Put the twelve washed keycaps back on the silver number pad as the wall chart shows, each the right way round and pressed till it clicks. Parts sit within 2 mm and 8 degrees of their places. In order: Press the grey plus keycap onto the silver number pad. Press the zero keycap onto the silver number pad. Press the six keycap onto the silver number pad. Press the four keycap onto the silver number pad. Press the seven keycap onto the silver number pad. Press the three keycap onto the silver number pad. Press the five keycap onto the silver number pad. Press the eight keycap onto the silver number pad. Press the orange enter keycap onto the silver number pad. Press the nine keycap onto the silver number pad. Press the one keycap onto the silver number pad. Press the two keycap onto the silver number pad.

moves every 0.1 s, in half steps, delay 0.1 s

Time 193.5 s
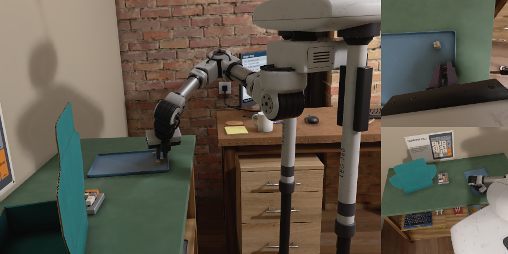C517 R471618563483582555596500530013e529542601

R499474498
R493450490498494496500
R483434479495486489500
R468432462490468478500
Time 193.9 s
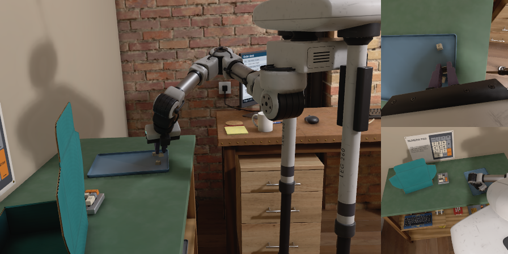C517 R470611562483583554595499532013e530539601

R457442447485452469500
R451460439482440467500
R449474436480434467500
R449486436479432470500
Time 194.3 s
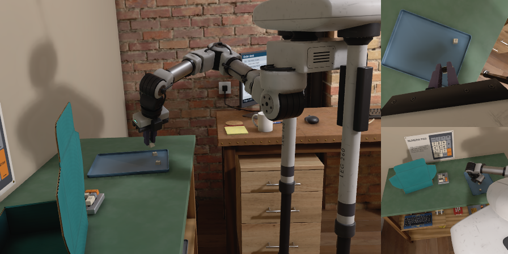C517 R462600551485591539577486562013e527535598

R448492434481432474500
R448496434481430478500
R449500431478428482500
R451502430478428486500
